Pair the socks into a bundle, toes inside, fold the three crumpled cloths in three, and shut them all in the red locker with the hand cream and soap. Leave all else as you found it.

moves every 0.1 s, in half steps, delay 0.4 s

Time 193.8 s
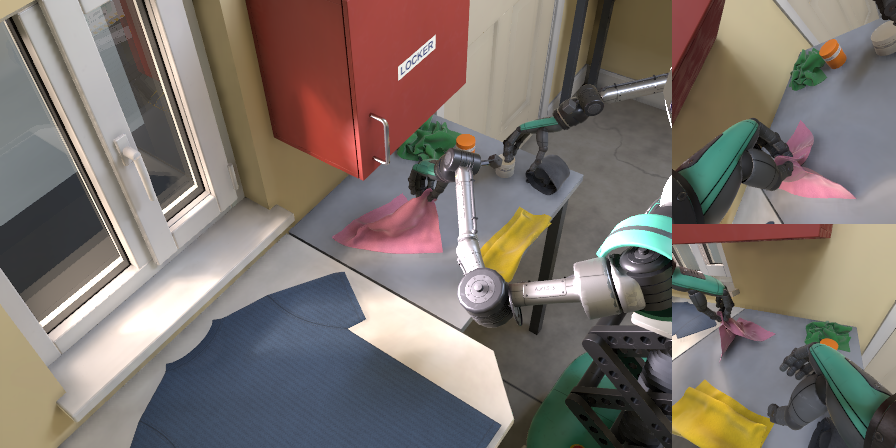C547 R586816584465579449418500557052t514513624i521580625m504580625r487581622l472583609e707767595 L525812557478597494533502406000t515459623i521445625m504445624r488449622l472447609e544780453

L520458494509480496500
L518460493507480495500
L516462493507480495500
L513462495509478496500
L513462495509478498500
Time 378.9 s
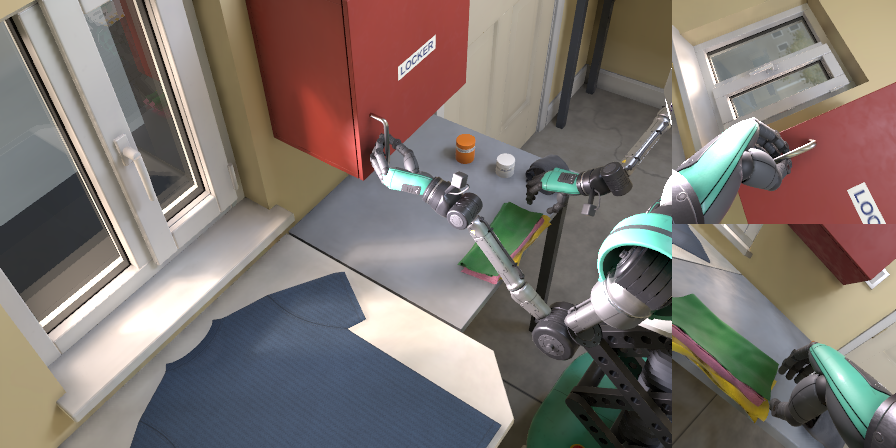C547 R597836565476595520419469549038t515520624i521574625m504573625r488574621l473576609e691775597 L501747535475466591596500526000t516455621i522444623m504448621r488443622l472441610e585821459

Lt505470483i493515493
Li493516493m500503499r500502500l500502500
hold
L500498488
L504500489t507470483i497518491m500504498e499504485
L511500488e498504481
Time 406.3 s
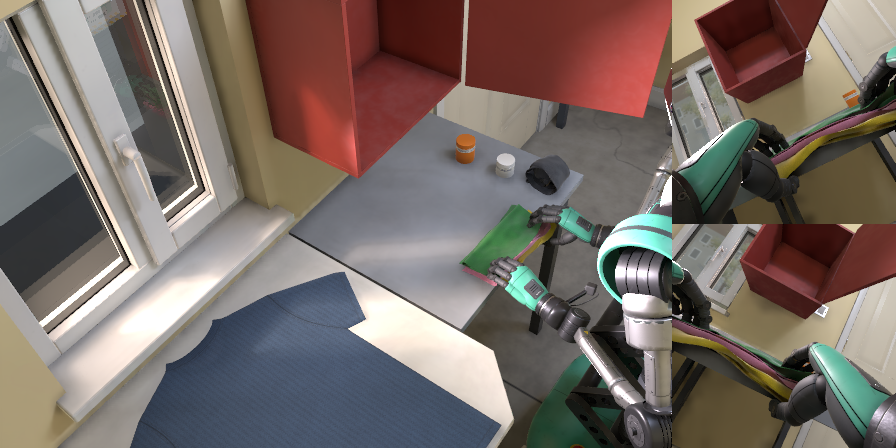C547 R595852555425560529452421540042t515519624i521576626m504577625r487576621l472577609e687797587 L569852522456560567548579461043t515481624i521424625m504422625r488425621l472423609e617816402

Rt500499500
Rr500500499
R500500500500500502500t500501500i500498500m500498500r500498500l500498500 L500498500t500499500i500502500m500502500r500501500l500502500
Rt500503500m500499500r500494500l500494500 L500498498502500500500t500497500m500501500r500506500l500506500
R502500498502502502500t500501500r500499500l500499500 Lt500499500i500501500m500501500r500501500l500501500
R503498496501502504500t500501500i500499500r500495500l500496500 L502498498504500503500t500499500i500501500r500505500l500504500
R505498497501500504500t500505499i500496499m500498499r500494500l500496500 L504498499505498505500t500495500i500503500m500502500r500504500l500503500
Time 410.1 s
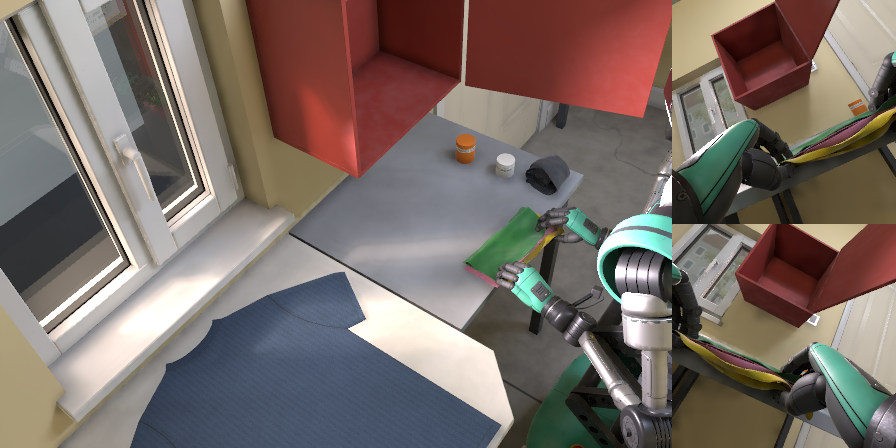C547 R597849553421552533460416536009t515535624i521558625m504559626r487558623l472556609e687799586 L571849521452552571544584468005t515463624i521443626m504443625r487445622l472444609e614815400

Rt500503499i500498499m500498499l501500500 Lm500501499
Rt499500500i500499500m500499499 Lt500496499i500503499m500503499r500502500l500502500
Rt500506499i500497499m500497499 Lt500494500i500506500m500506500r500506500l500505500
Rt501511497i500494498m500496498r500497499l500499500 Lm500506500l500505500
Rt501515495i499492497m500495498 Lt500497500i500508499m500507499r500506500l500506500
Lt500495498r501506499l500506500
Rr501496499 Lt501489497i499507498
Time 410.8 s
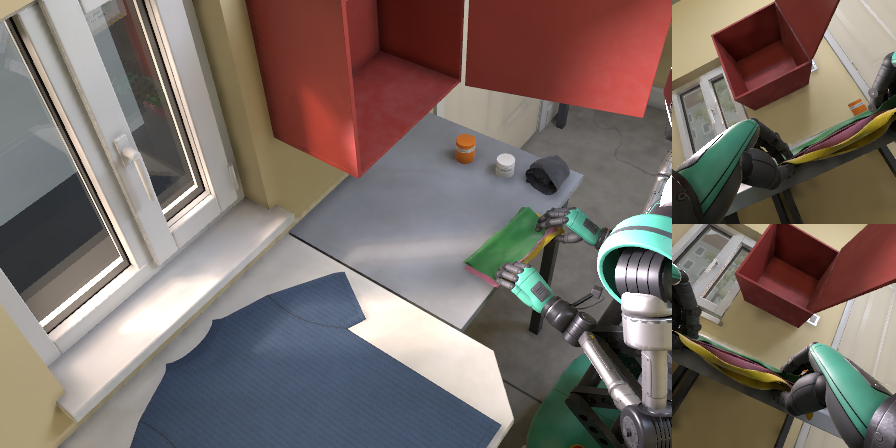C547 R597849553421552533460416536009t515535625i521558625m504559626r487558622l473555609e687799586 L571849521452552571544584468004t515463625i521444626m504444626r487444622l472442609e614815400

Lt501483495i499509497m501505497
Rt501512496 Lt502479493i498511496m501506496
hold
Lr501505498
hold
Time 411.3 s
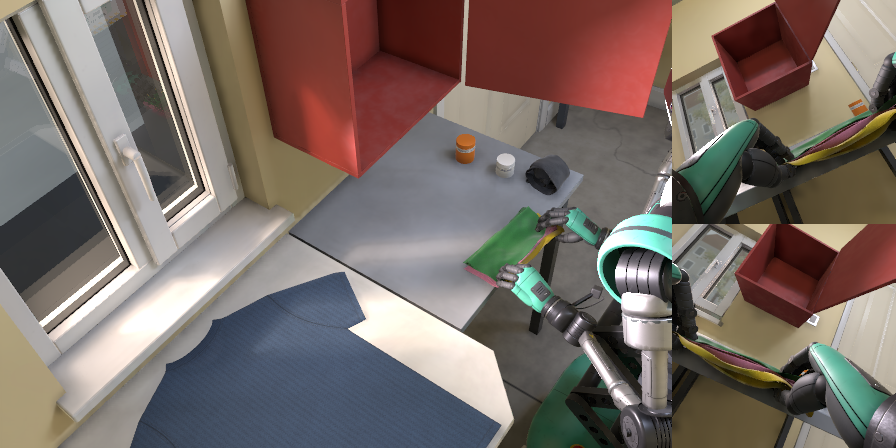C547 R597849553421552533460416536006t515537624i521557625m504559626r487558622l473554609e687799586 L571849521452552571544584468003t515465626i522447626m503447627r487449623l472450610e614815400

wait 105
R500500500 L500500500
R500496500 L500496500
R498490500 L500492500
R498484502 L498486502
R497480504 L496480501502500500500
R497478504500500502500 L495476503
R495476503r500498499 L495476503502498502500
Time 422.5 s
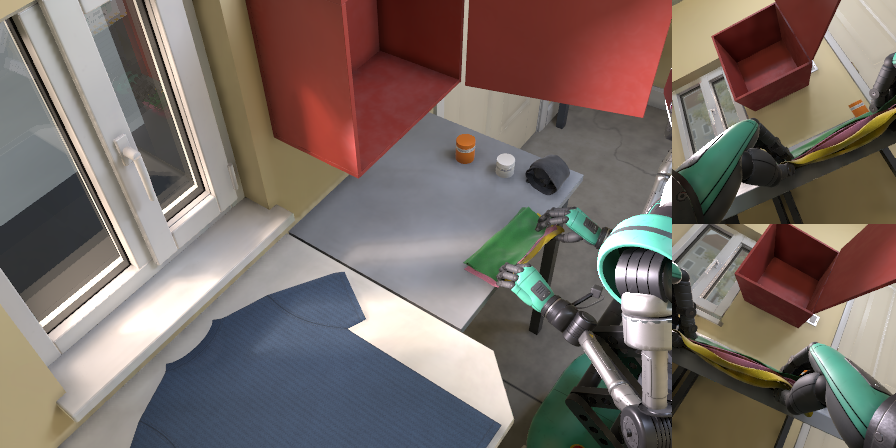C547 R597848553421552533460416536005t515537624i521557625m504558625r488557622l473554609e687798586 L571848521452552571544584468001t514463626i521447626m504447626r487451623l472451609e614815400

R493474503502500502500 L495474503
R491470504502502502500r500498499 L491470506502500502500e512500502
R486466507502502502500 L486464507504500503500
R477456512503500505500e494484511 L478456510504500503500
R471450514503500507500e489482514 L471450512504500503500
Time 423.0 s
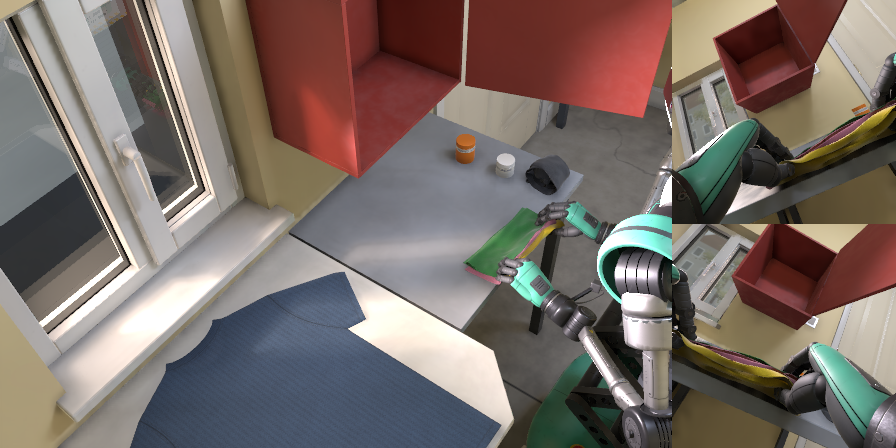C547 R597843554421552533460416537004t516539624i521558625m504558625r488555622l473554609e688796587 L570843521452551571543584469001t514463626i521447626m504447626r488453621l472451609e615814399

R464442515503502507500e489482512 L464442515505498505500
R460438516503502507500e487480512 L460438516507498506500
R457434520505500507500 L458434518507498506500t502481494
R455434519503500507500 L456436518505498505500
R455436519503502507500 L456434518505498505500
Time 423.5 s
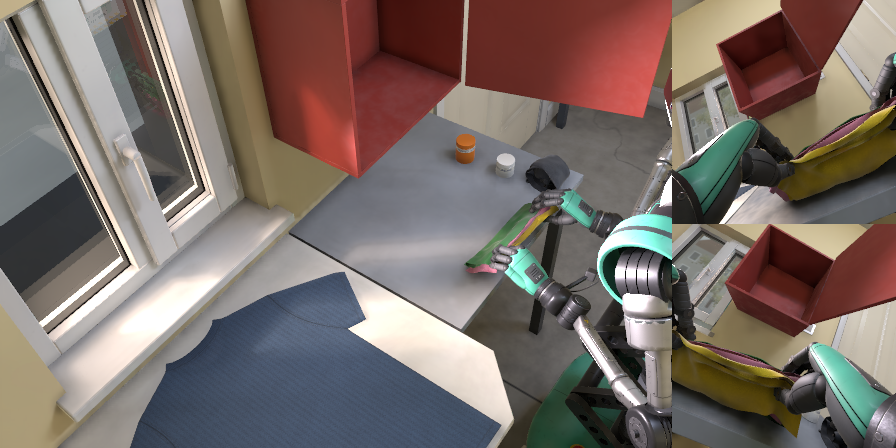C547 R592833556419548535464414535003t516539623i521558625m504558625r488555621l473554609e687793590 L565833524451549572542586470001t514463626i521447626m504447626r488453621l472451609e617815401

R458440518505502507500 L458438518507500506500e518522551
R462444517505502507500 L460444516507500506500e512522551
R465450513503500507500 L465452513505498505500e492518539
R471460511501500504500 L471460511e468510518
R480470510501500504500 L478468508504500503500e455504501
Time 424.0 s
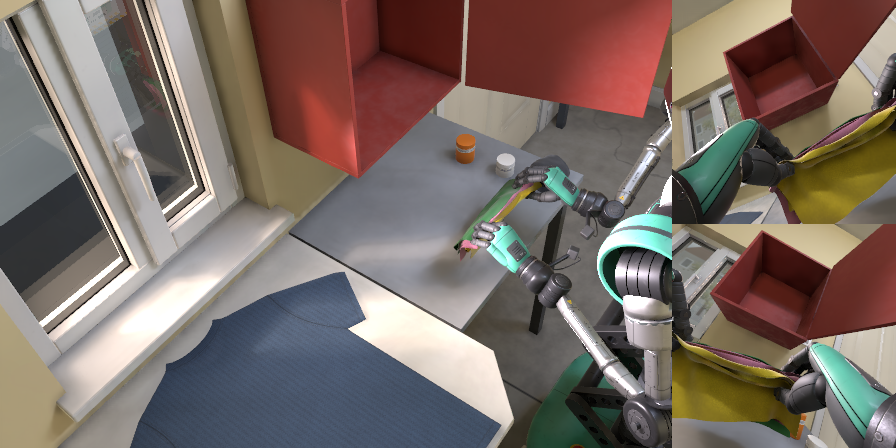C547 R580816562417542537469411533003t516539623i521558625m504558625r488555621l473554609e684788593 L553815529447543574538589476001t514463626i521447626m504447626r488453621l472451609e620820410

R489482504 L489482504e468502498
hold
hold
hold
hold
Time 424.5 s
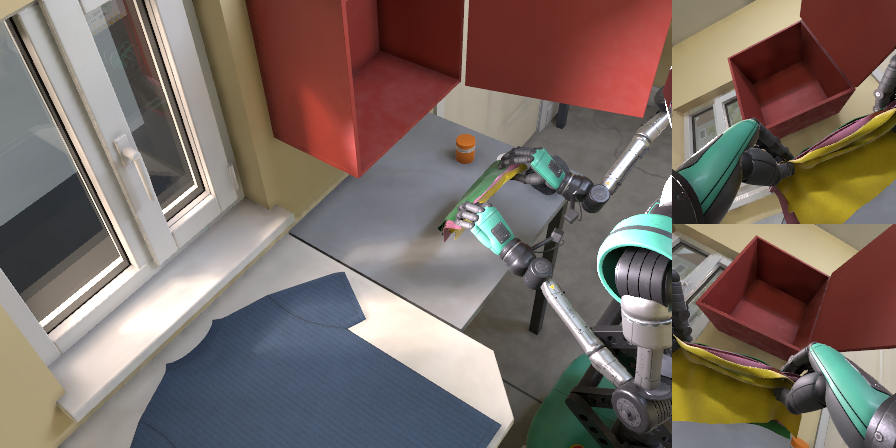C547 R571803566416537538474409531003t516539623i521558625m504558625r488555621l473554609e680784594 L544803533446537575535591480001t514463626i521447626m504447626r488453621l472451609e616824418

hold
hold
hold
hold
hold
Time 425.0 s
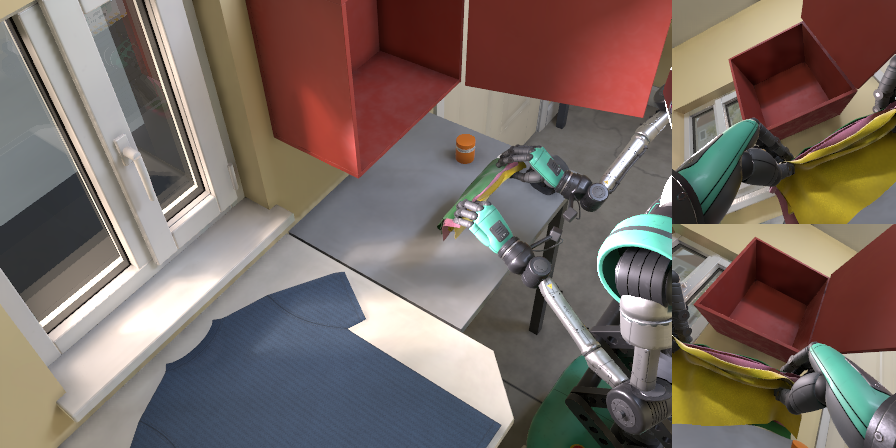C547 R571803566415537538474408531003t516539623i521558625m504558625r488555621l473554609e680784594 L544803533446537575535592480001t514463626i521447626m504447626r488453621l472451609e615824418

R500500500
hold
hold
hold
hold
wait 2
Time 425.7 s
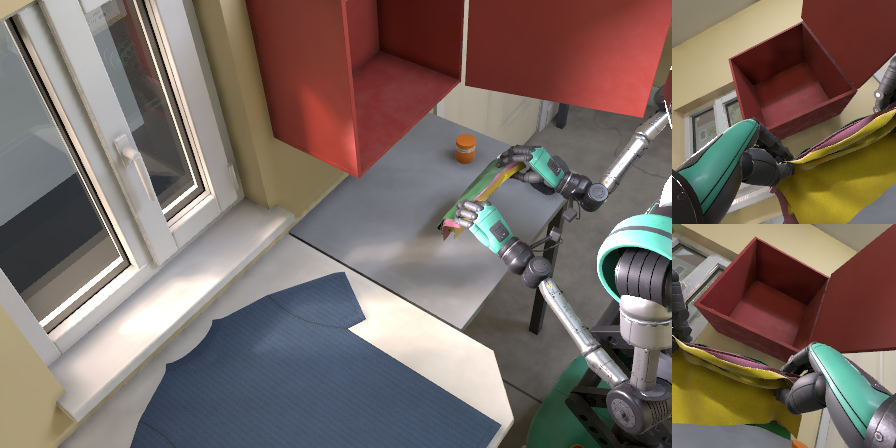C547 R571803566415537538474408531003t516539623i521558625m504558625r488555621l473554609e680784594 L544803533446537575535592480001t514463626i521447626m504447626r488453621l472451609e615824418

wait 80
Re518524489
Re533544478
Re539550471
Re537550469 L500498500
Re536550464
Re532550462
Re531548457
R500500498500500500500e530548451
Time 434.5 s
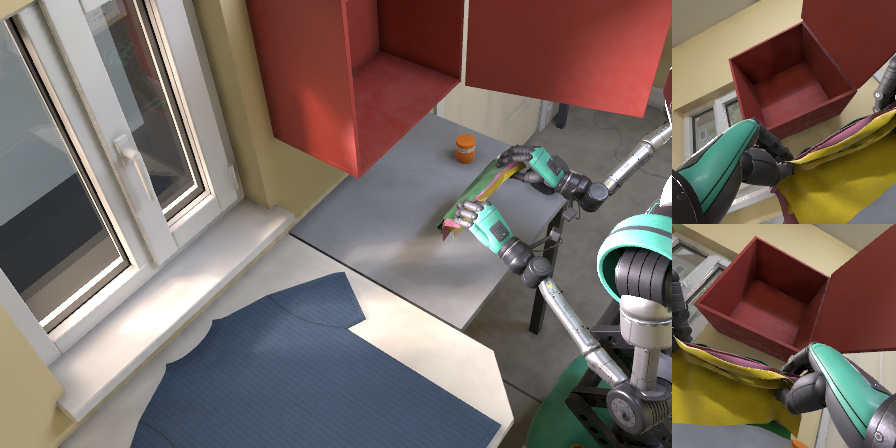C547 R571803566416537538474409531003t516539623i521558625m504558625r488555621l473554609e685792590 L544803533446537575535592480001t514463626i521447626m504447626r488453621l472451609e615824418

R500500498e529546447
Re528546440
Re526548434
Re523546429
Re520544422
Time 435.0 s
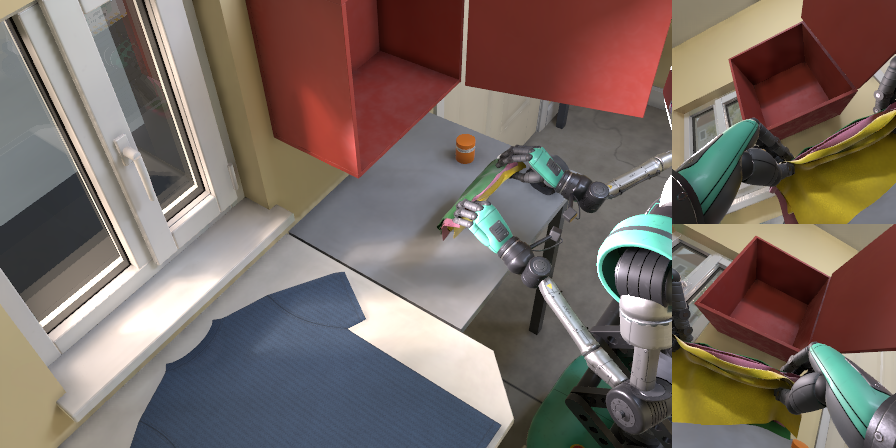C547 R571803566416537538474409531003t516539623i521558625m504558625r488555621l473554609e694805579 L544802534446537575535592480001t514463626i521447626m504447626r488453621l472451609e615824418

R500498498e517540414
Re512536409
R500500498e507532404
Re502528398
Re496520399
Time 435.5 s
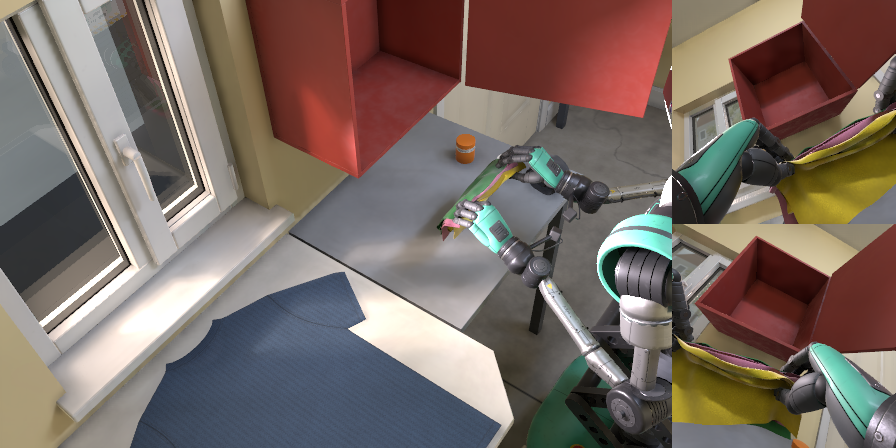C547 R571803566416537539474409531003t516539623i521558625m504558625r488555621l473554609e700817561 L544803534446537575535592480001t514463626i521447626m504447626r488453621l472451609e615824418

Re495510434
hold
hold
hold
R500500500
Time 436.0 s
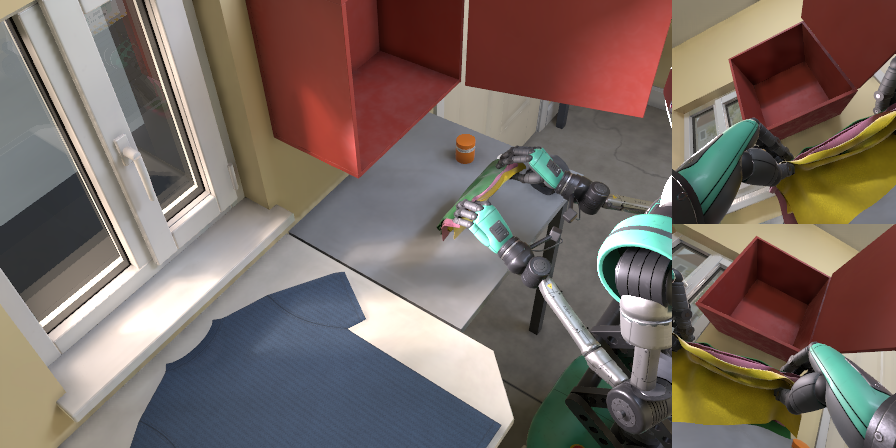C547 R571803566416537539474409531003t516539623i521558625m504558625r488555621l473554609e701825535 L544802533446537575535592481001t514463626i521447626m504447626r488453621l472451609e615824418

hold
hold
hold
hold
hold
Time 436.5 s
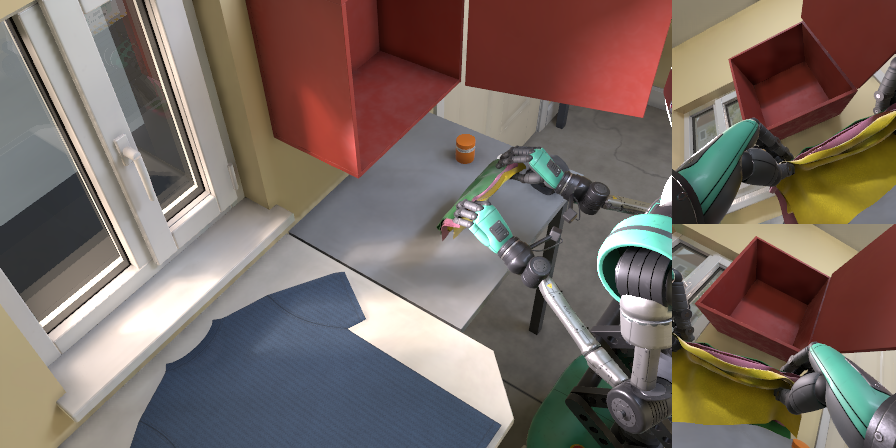C547 R571803566416537539474408531003t516539623i521558625m504558625r488555621l473554609e701825532 L544803534446537575535592480001t514463626i521447626m504447626r488453621l472451609e615824418

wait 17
B501501500
B502502500
B503502500
B504503500
B505504500
B506504500
B507505500
B508506500
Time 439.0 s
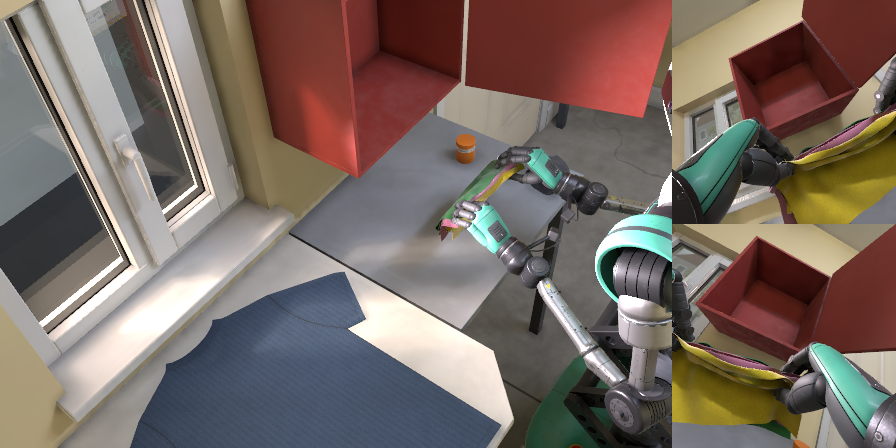C547 R570803566416537539474408531003t516539623i521558625m504558625r488555621l473554609e700825532 L543802533446537575535592481001t514463626i521447626m504447626r488453621l472451609e614824418

B508506500
B508506500
B508506501
B508506501
B508506500
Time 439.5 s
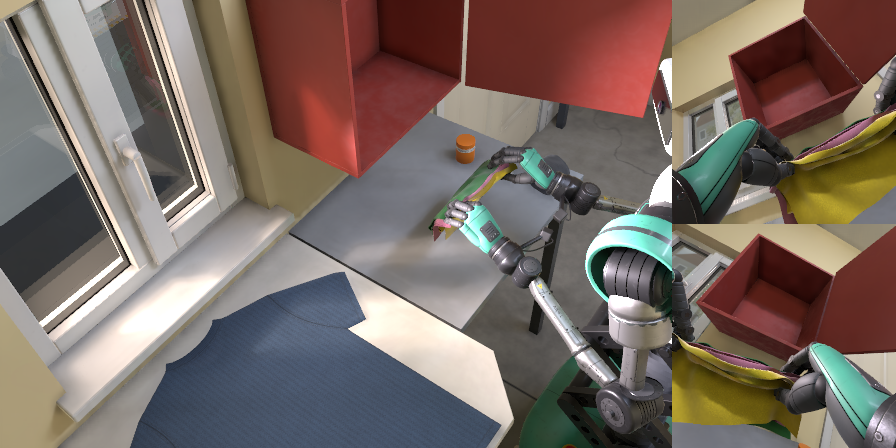C547 R565803566416537539474408531003t516539623i521558625m504558625r488555621l473554609e695825532 L538802534446537575535592480001t514463626i521447626m504447626r488453621l472451609e610824418

B509506500
B508506500
B507506500
B507505500
B506504500
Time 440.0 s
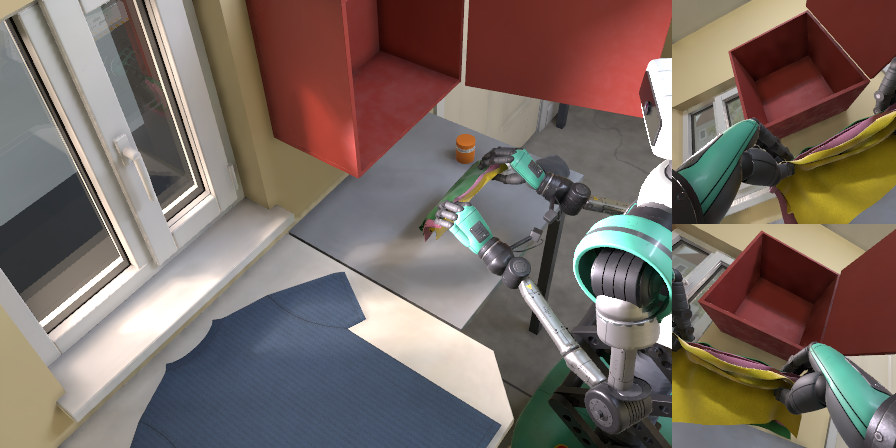C547 R559803566416537539474408531003t516539623i521558625m504558625r488555621l473554609e690825533 L533802534446537575535592481001t514463626i521447626m504447626r488453621l472451609e605824418

B505504500
B504503500
B503502500
hold
B501501500
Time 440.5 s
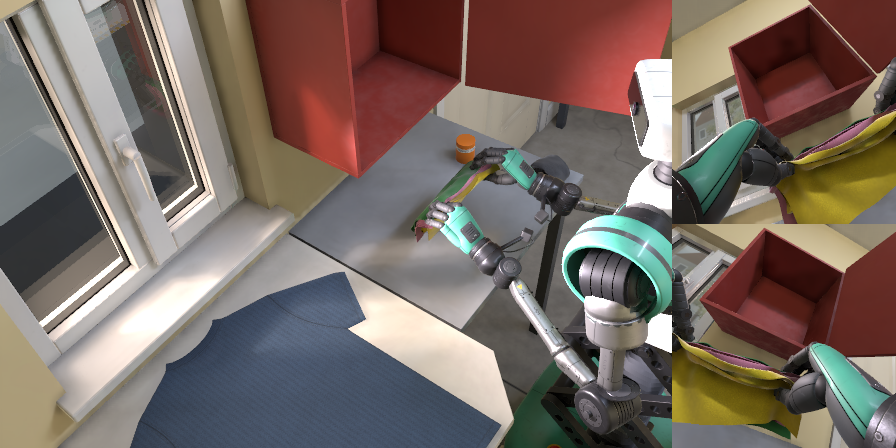C547 R555803566416537539474408531003t516539623i521558625m504558625r488555621l473554609e685825533 L528803534446537575535592480001t514463626i521447626m504447626r488453621l472451609e600824419

hold
hold
hold
hold
hold
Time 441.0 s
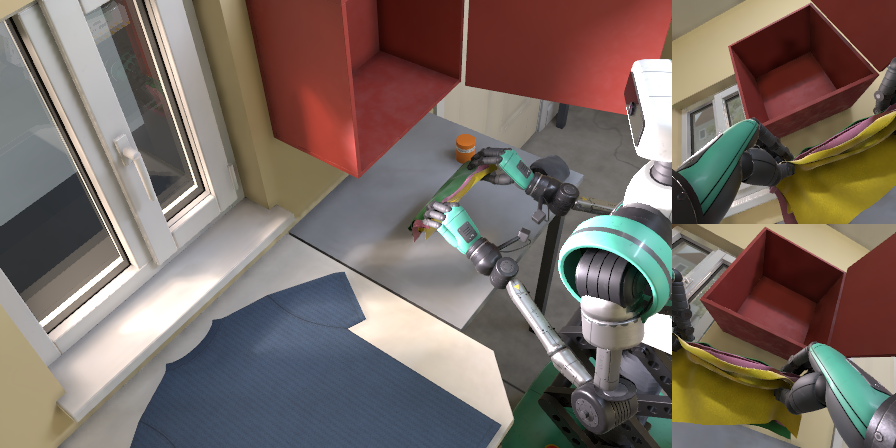C547 R553803566415537539474408531003t516539623i521558625m504558625r488555621l473554609e683825533 L527802534446537575535592481001t514463626i521447626m504447626r488453621l472451609e598824419

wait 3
R498480502 L498480502
R495460505502500502500 L495460505502500502500
R492444509503500505500 L494444509504500503500
R489434512503502505500 L492434511504500503500
R489420514e465500552 L489422512504500503500
R489416514501500504500e461496563 L487418514504498503500
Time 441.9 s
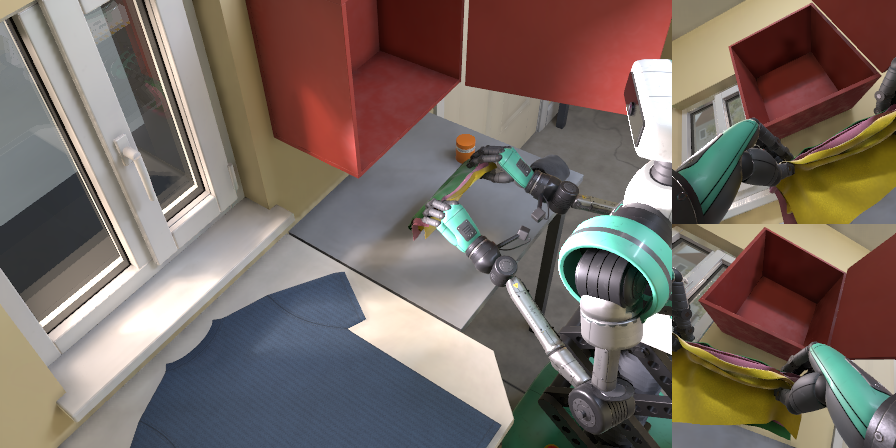C547 R553800567415537539474408531003t516539623i521558625m504558625r488555621l473554609e683825533 L526800534445537575535592481001t514463626i521447626m504447626r488453621l472451609e597824419

R487414516503500505500e455492562 L487416514504498503500
R487416516e447488559 L489416514504500503500
R487420516502502502500e448484555 L487420514
R487428514 L485430513502500502500
R485434515 L485434515500500502500
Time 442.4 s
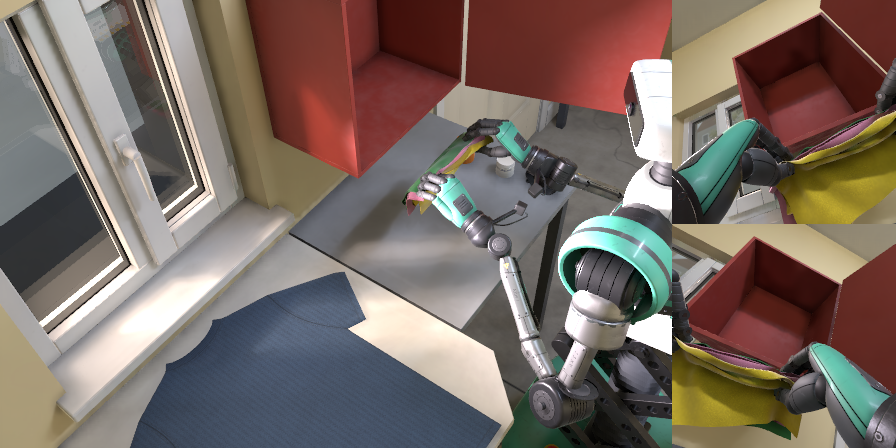C547 R550780570414532540478407529003t516539623i521558625m504558625r488555621l473554609e675826543 L523780538444533576533593484001t514463626i521447626m504447626r488453621l472451609e578823421

R484438517500500500500 L485438515
R482438519498500498500 L482440517498500498500
R480438518497498495500 L482442519496500497500e440464537
R480440518497498495500 L482442519495502497500
R482444519497500495500e453462541 L480444516495502497500
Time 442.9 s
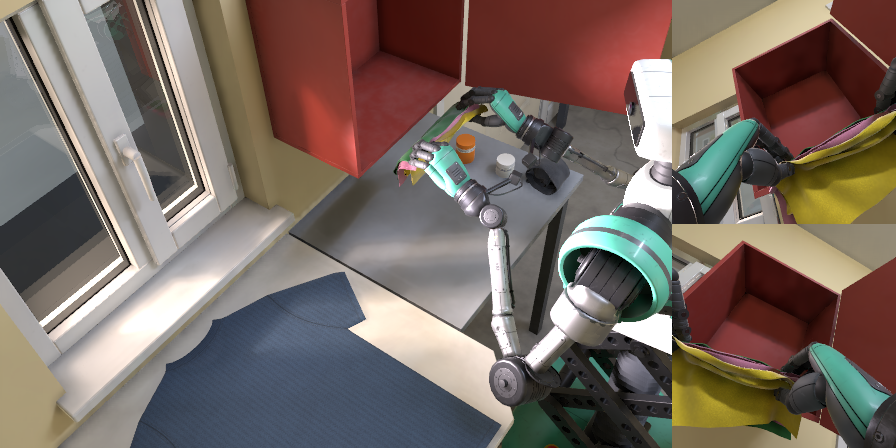C547 R546761575414531541479406528003t516539623i521558625m504558625r488555621l473554609e661821558 L519760542443531576531594485001t514463626i521447626m504447626r488453621l472451609e559818430

R484450517497500495500 L481450514496502497500
R485458515499500496500 L485456513496500497500
R487466512499498496500 L489466512496500497500
R492476509 L492476509
R497486504498500500500 L495488503500500498500
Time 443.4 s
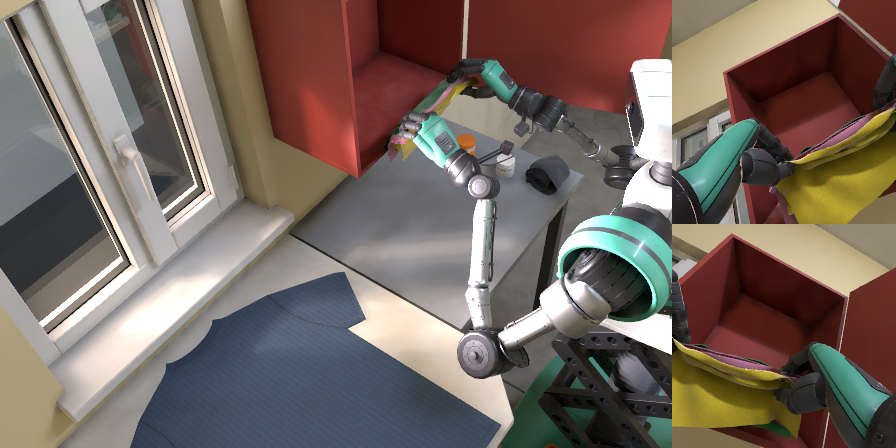C547 R541745580415536540475408530003t516539623i521558625m504558625r488555621l473554609e647813569 L514745547445536575534592481001t514463626i521447626m504447626r488453621l472451609e544808440

L498496500
L500498500500500500500
hold
hold
hold
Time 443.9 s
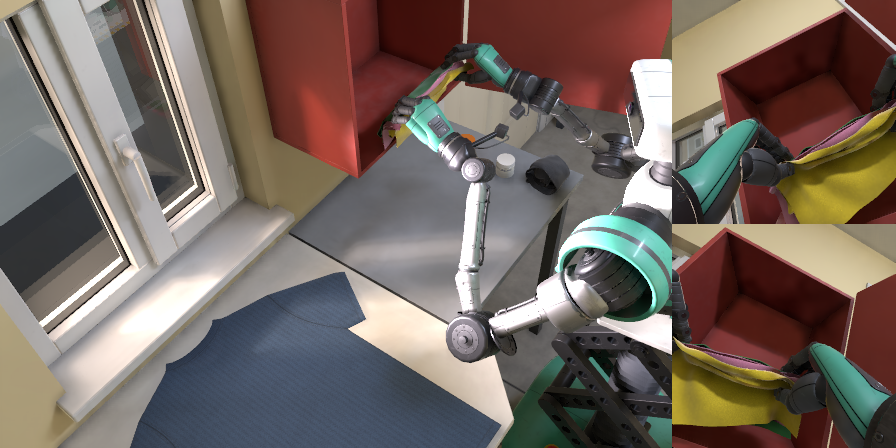C547 R538739582416539538472409531003t516539623i521558625m504558625r488555621l473554609e640806574 L512739550446539575536591479001t514463626i521447626m504447626r488453621l472451609e539802447

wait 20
Re493510484
Re480524457
Re472532437
Re469530430
Re470524429
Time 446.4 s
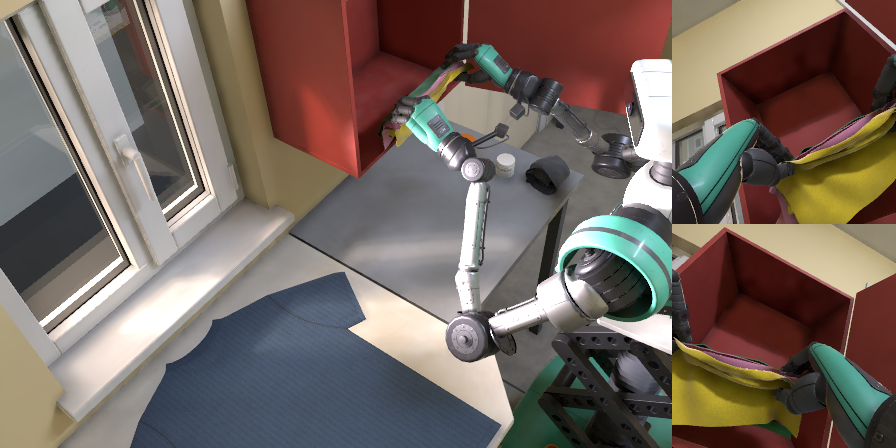C547 R538739582416539538473409532003t516539623i521558625m504558625r488555621l473554609e640806574 L511739550446539575536591479001t514463626i521447626m504447626r488453621l472451609e539802447

R500500500e470520427
Re475514434
hold
Re495502487
hold
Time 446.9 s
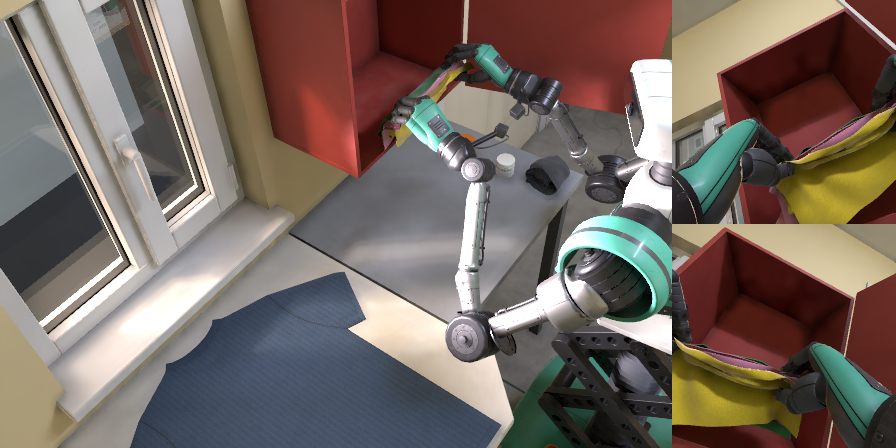C547 R538739582416539538472409532003t516539623i521558625m504558625r488555621l473554609e633813559 L511739550446539575536591479001t514463626i521447626m504447626r488453621l472451609e539802447

hold
hold
hold
hold
hold
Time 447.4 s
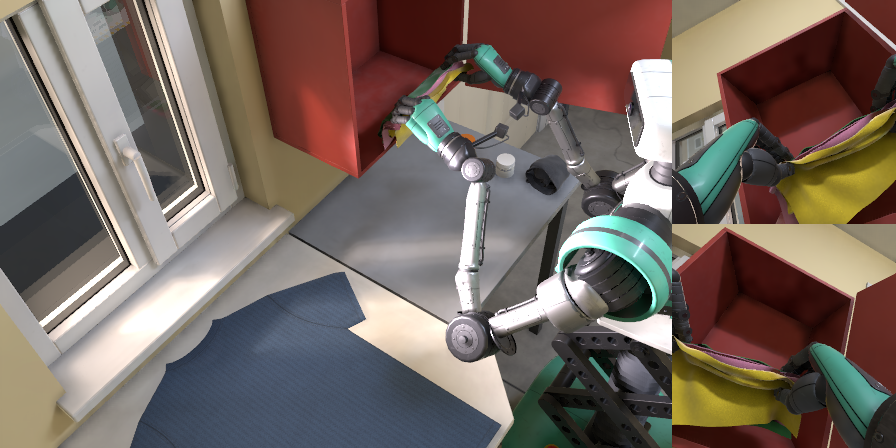C547 R538739582416539538473409532003t516539623i521558625m504558625r488555621l473554609e629815550 L512739550446539575536591479001t514463626i521447626m504447626r488453621l472451609e539802447

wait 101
R493490505500500498500 L493492505498500500500
R485482511499500496500e486478530 L485484511498502498500
R480480518499498496500e488470549 L480480518496502497500
R473482523497498495500e491468555 L473480523496500497500
R465486530e491464555 L465486530496500497500
R460492535497500495500e493462554 L460492535496502497500
R453496539497500495500e497456556 L451496539495502495500
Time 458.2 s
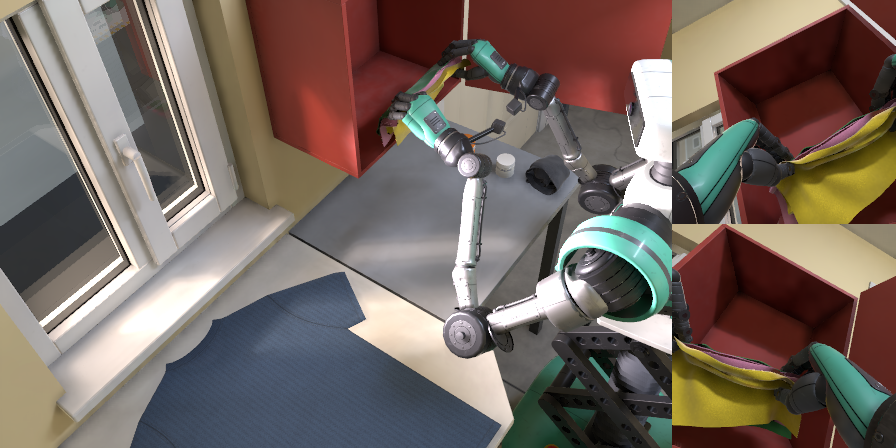C547 R536737584417540538471410532003t516539623i521558625m504558625r488555621l473554609e628813553 L509737551447540575537590478001t514463626i521447626m504447626r488453621l472451609e537800448

R446494544497498495500e498448561 L444496544495500495500
R441494547499498496500e498442559 L442494545496500497500
R443496550499500496500e490446541 L441496547496502497500
R448496545497500495500e485452525 L445496542496502497500
R452498537497498495500e484456519 L452498537496500497500
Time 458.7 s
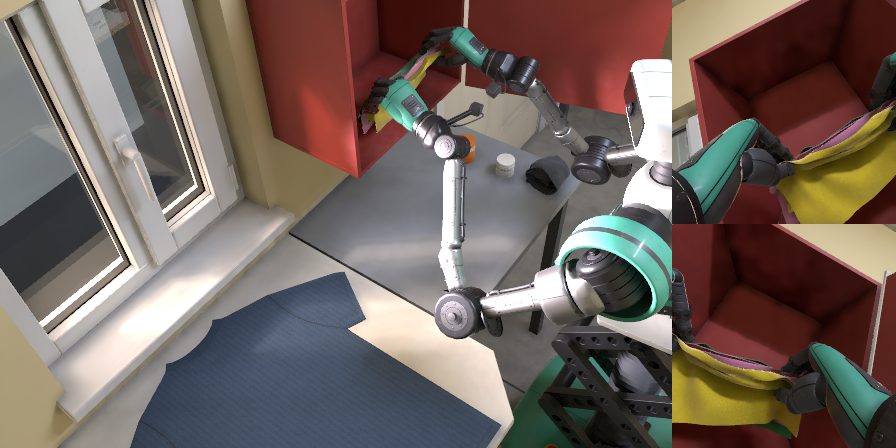C547 R525735593418545536467412534003t516539623i521558625m504558625r488555621l473554609e626803568 L498734561449545573540588474001t514463626i521447626m504447626r488453621l472451609e534794455

R459500532497498495500e488458518 L459500532496500497500
R468490538498500498500e489460516 L463500533496500497500
R506502501500500502500 L514502503500500502500
hold
hold
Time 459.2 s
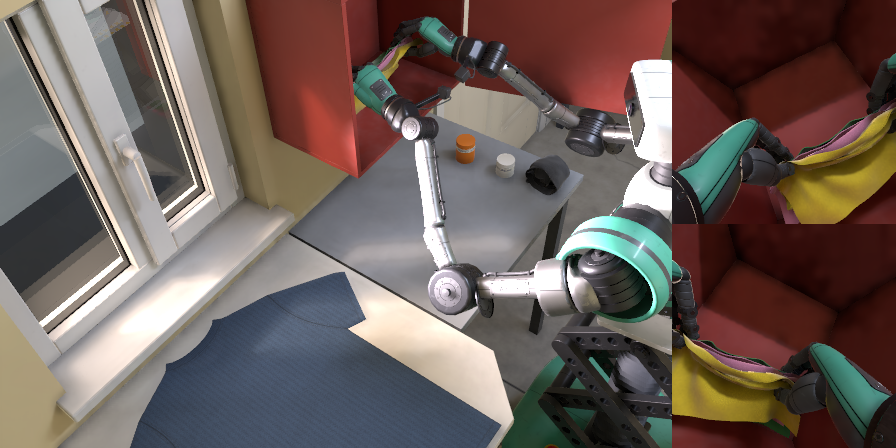C547 R510736603421551533461415536003t516539623i521558625m504558625r488555621l473554609e623789578 L484734572451550572542585470001t514463626i520447626m504447626r488453621l472451609e531785464

hold
hold
hold
hold
hold
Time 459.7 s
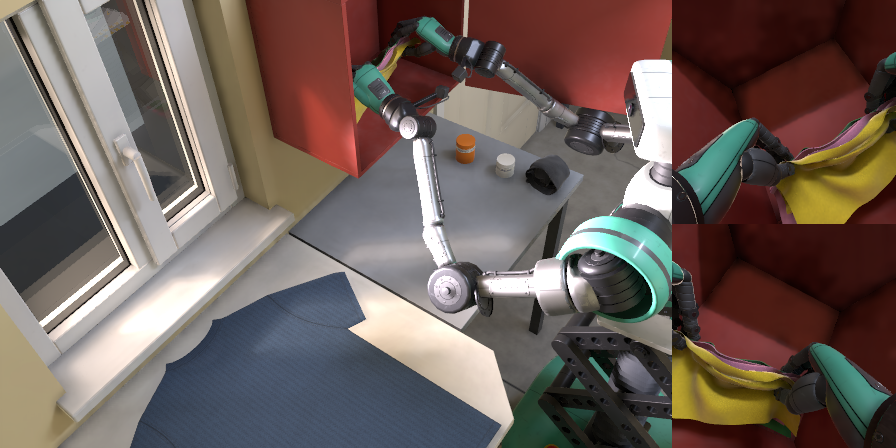C547 R510735603420550534461415536003t516539623i521558625m504558625r488555621l473554609e623788578 L484734572451550572542585469001t514463626i520447626m504447626r488453621l472451609e531784465

hold
hold
hold
hold
hold
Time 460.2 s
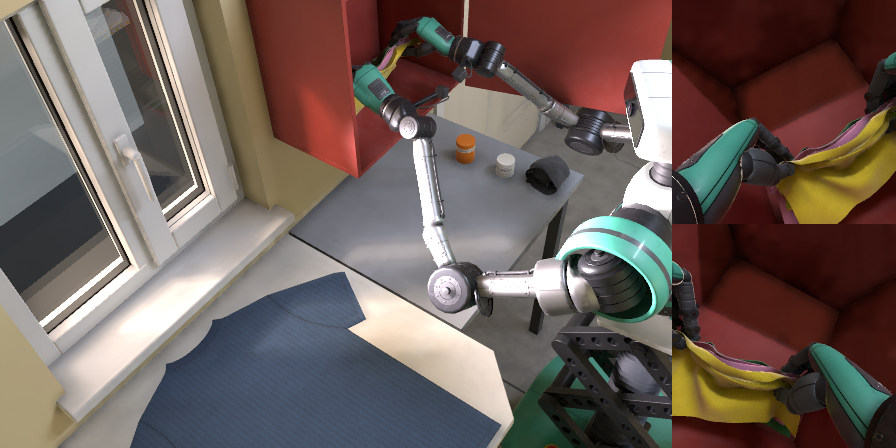C547 R510736603420550534461415536003t516539623i521558625m504558625r488555621l473554609e623788578 L484734572451550572542585469001t514463626i520447626m504447626r488453621l472451609e531784465

hold
hold
hold
hold
hold
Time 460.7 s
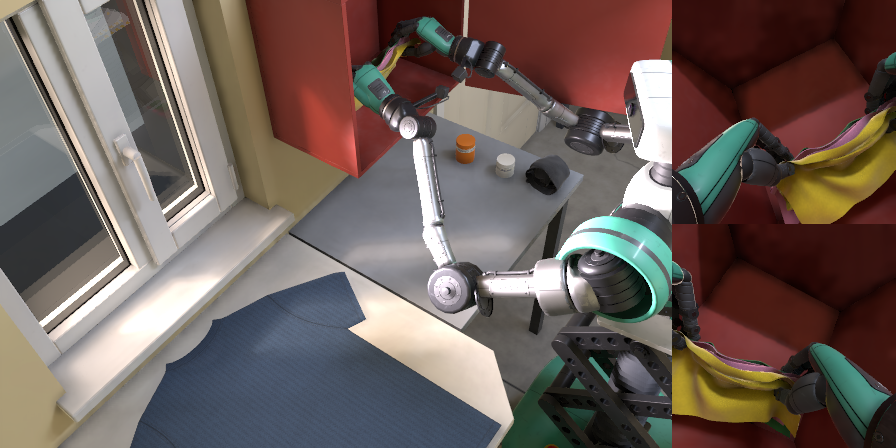C547 R510736603420550534461415536003t516539623i521558625m504558625r488555621l473554609e623788578 L484734572451550572542585469001t514463626i520447626m504447626r488453621l472451609e531784465

hold
hold
hold
hold
hold
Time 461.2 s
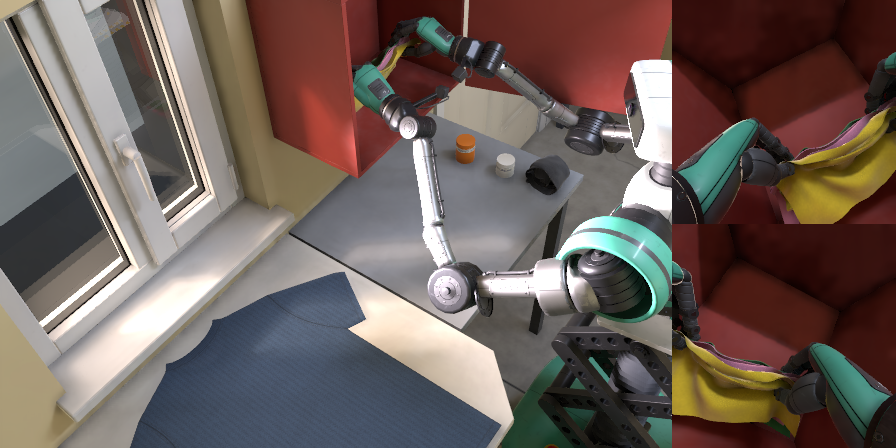C547 R510736603420550534461415536003t516539623i521558625m504558625r488555621l473554609e623788578 L484734572451550572542585469001t514463626i520447626m504447626r488453621l472451609e531784465

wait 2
L502496502
R503500505e497504504 Le495502503
R505498505e493508505
Re491510506 L503500505e490510508
Re486512509 Le490512510
R501498506500500500500e483514511 L501498506500500500500e487516514
R501498506e481516513 Le485516515
Re479518512 Le482518517
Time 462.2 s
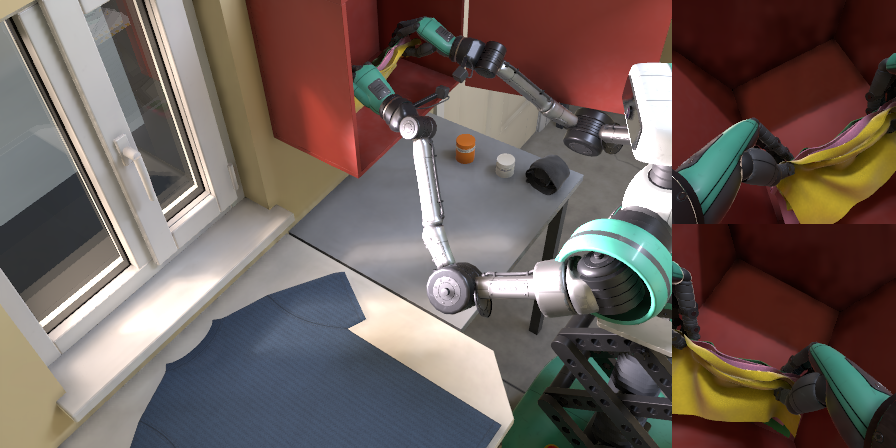C547 R510736603420550534461415536003t516539623i521558625m504558625r488555621l473554609e622789578 L484734572451550572542585469001t514463626i520447626m504447626r488453621l472451609e531785465

Re477520514 L502496500e482520517
Re475520513 Le482520519
Re475520513 Le482520519
Re473520511 Le482520521
Re473520511 L500498498e482522521
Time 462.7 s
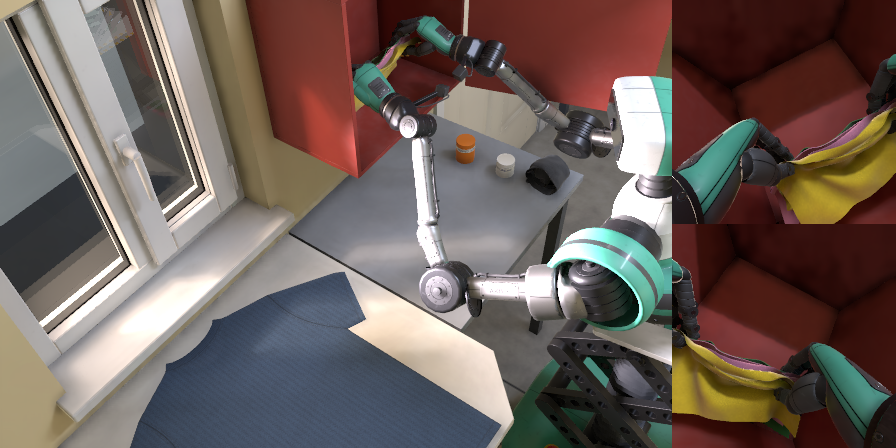C547 R510736604421551534461415536003t516539623i521558625m504558625r488555621l473554609e618793581 L485734573451550572542585469001t514463626i520447626m504447626r488453621l472451609e527789469

Re473518513 Le483522521
R502498500e475518511 L502498500e483518521
R502498500e478514510 L502498500e486516518
Re482512507 Le489514514
R500500498e487510505 L500500498e492512511
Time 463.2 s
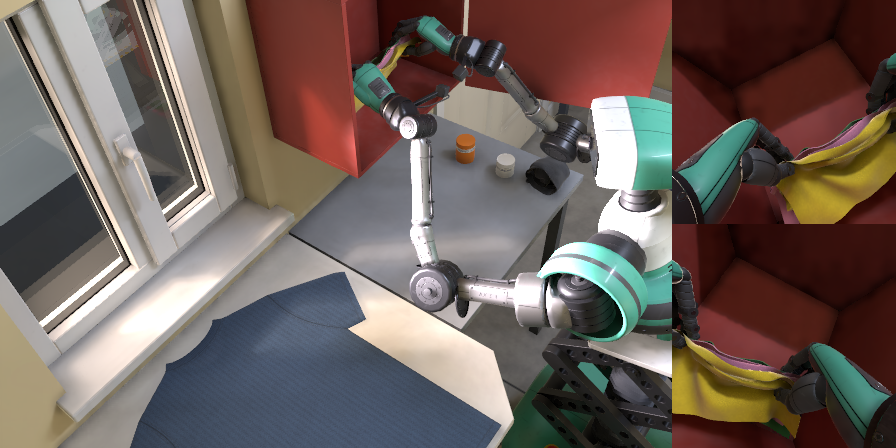C547 R510736604421551534461415536003t516539623i521558625m504558625r488555621l473554609e611799585 L485734572451550572542585469001t514463626i520447626m504447626r488453621l472451609e522795474

Re491508504 Le494508507
L500502500
hold
L502500500
hold
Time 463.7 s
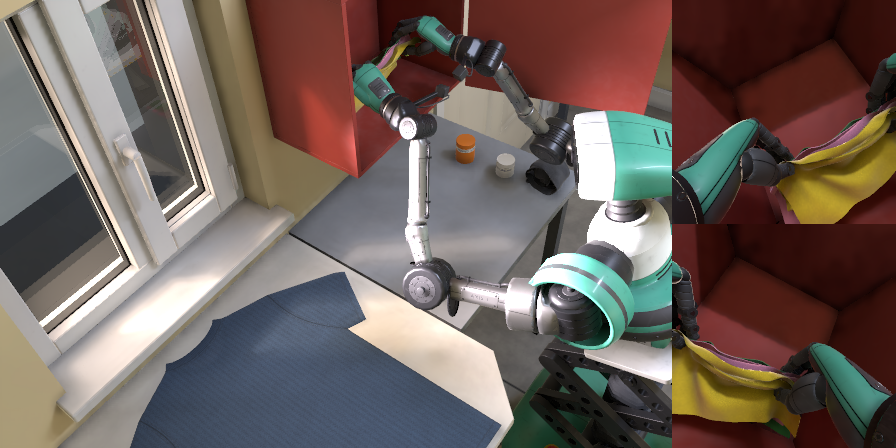C547 R510736604421551534461415536003t516539623i521558625m504558625r488555621l473554609e605803587 L484734572451550572542585469001t514463626i520447626m504447626r488453621l472451609e519799479

L500502500
hold
hold
hold
hold
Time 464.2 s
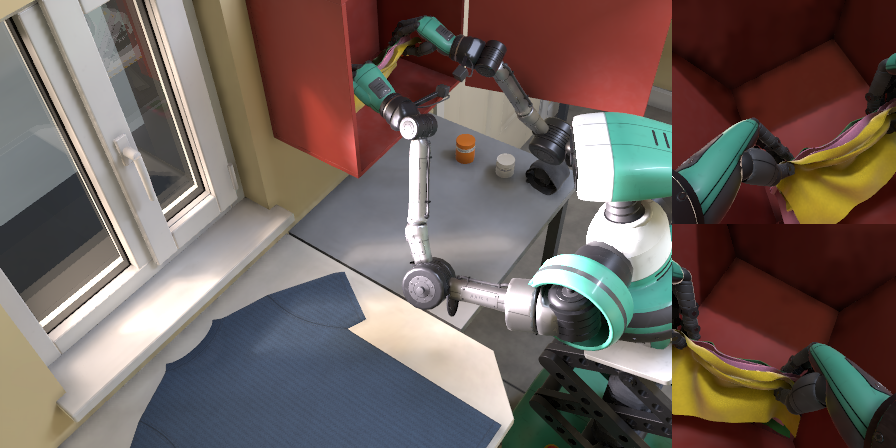C547 R510736604420550534461415536003t516539623i521558625m504558625r488555621l473554609e605803587 L485734573451550572542585470001t514463626i520447626m504447626r488453621l472451609e519800479

hold
hold
hold
hold
hold
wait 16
